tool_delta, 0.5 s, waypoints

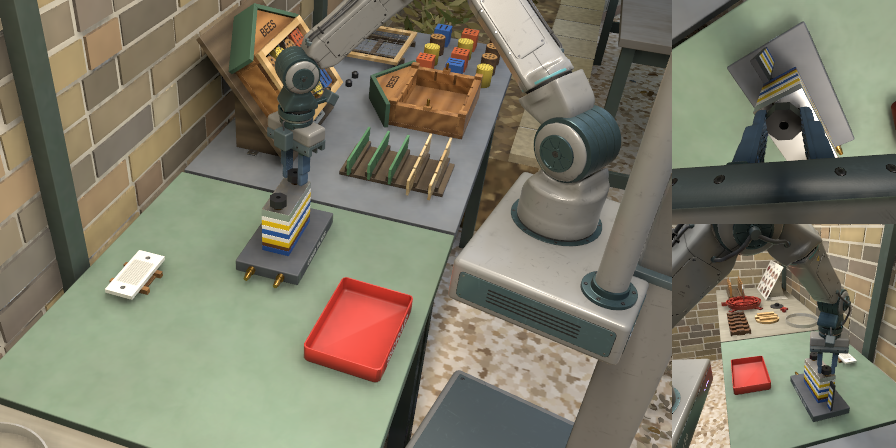R -45 795 1229, -1 100 0, 75 0 -66, 31. Base. Camera 944, 3 60 80, 100 -5 0

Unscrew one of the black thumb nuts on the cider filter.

R500499498500501367490 B500500500
